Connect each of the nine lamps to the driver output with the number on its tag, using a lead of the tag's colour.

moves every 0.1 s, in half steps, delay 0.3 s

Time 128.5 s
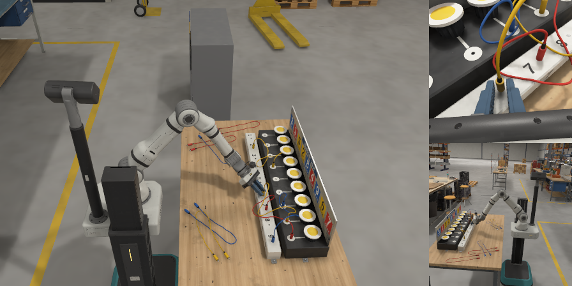C538 R572853601566561456445499417018e478741615

R469460519
R462448532501500502500
R455436547502502506500
R452436565508506514500
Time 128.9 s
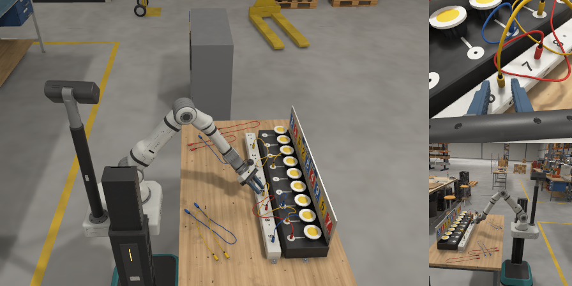C538 R568849604566561456445500417032e475739616

R449448578514510522500
R448462593521512527500
R445472608524514532500
R442480621527516535500
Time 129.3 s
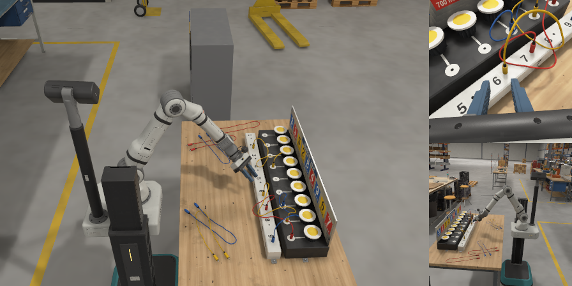C538 R559837615561567457443500418032e463730618

R441488626530516535500
R441496629533516536500
R442500631534516534500
R443504632534516534500
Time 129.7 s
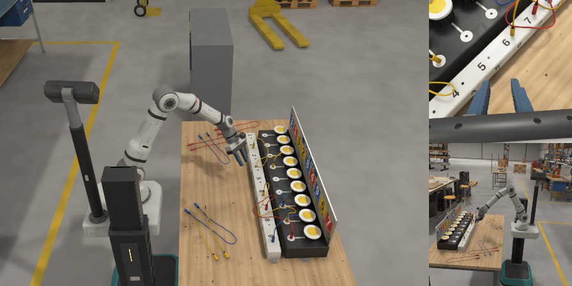C538 R547831637540585465435500424032e455727622

R442508634537516535500
R442514634537516535500
R444516634537516532500
R444522634539518531500
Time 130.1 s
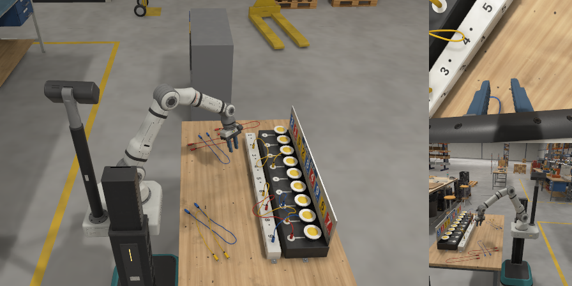C538 R533831668512598487426500433032e456730630

R446526633540518529500
R446532633542518528500
R447538632544518527500
R448544629545518526500
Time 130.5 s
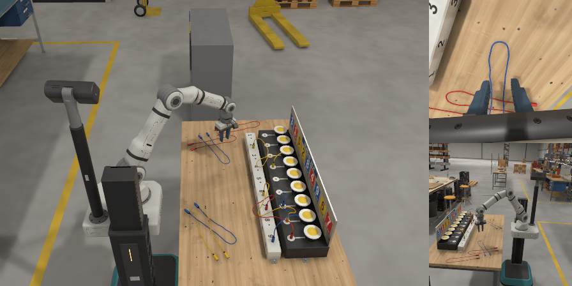C538 R523834692493599509419500441032e459733635

R451548624545518526500
R456556613544516524500
R463562597542516521500
R473564574532512516500
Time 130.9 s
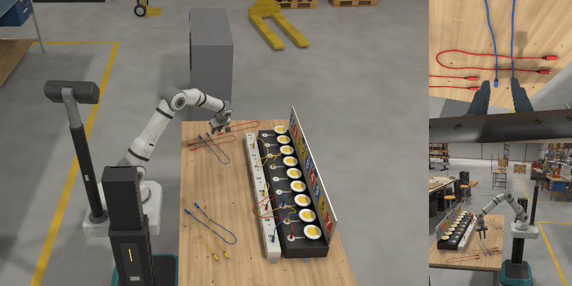C538 R510843721477587543412500453032e463741645

R484560548522508508500
R491544525511504504500
R496520508
hold
